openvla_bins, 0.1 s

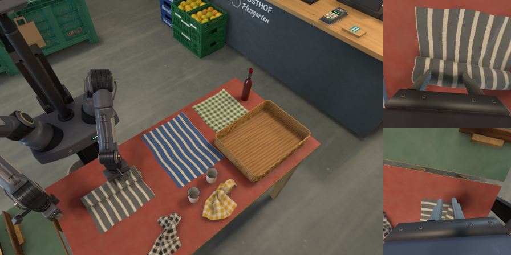R -554 357 1041, 1 59 81, -80 -48 36, 22. L -347 256 1249, 1 59 80, -79 50 -36, 78. Base. Camera 1216, -1 -59 -80

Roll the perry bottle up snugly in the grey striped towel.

128 128 128 128 128 128 51 127 127 129 128 128 128 181 128 128 128
